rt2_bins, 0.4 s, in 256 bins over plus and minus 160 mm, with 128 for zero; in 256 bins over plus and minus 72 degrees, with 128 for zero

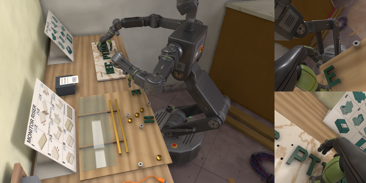R 626 97 63, 0 1 -100, 73 69 1, 66, tips 15 6 124, 24 87 126, 6 88 125, -10 40 66, -21 39 60. L 181 371 89, -1 0 -100, 70 71 -1, 70, tips 15 -5 125, 24 -89 125, 6 -89 125, -10 -40 66, -21 -39 59. Base. Camera -381 1338 984, 38 -66 -65, -86 -51 1

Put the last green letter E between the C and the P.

0 128 128 128 128 128 128 79 128 128 128 128 128 128 128 128 128 128 128 128 128 128 128 128 129 112 128 127 128 69 128 128 128 128 128 128 128 128 128 128 128 128 128 128 128 128 128 128
